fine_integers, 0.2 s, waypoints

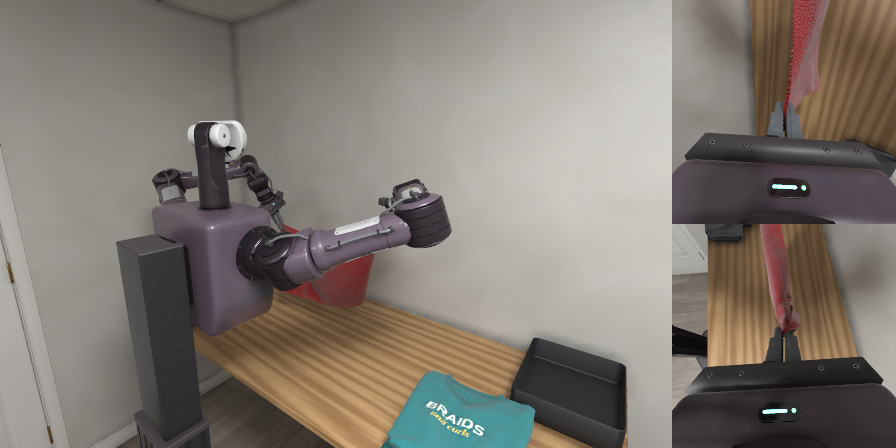R 534 -145 422, 10 67 -74, 99 -4 11, 3. L 530 331 423, 41 -13 -90, -91 0 -42, 3. Base. Camera -375 -772 779, 73 64 -24, 66 -75 0
53396,-14504,42165,-18244,-18363,-8138,264,52997,33074,42343,-20059,20606,-5782,276,0,0,0

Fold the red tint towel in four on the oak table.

53133,-14556,41793,-18047,-17343,-6713,0,52621,33131,42068,-20139,20669,-5718,0,3,-17,2
